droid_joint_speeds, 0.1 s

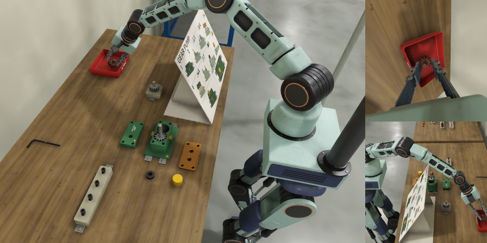R joints 37 62 24 65 -41 25 -88, 756 -325 53, 52 -22 -82, 85 5 53, 32. Torso joints 408. Base. Camera 254 703 822, 12 -68 -72, -98 -21 3

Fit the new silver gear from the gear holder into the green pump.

[0.03, -0.14, 0.00, 0.16, 0.01, -0.02, 0.03, 0.77, 0.000, 0.000, 0.000, 0.00]
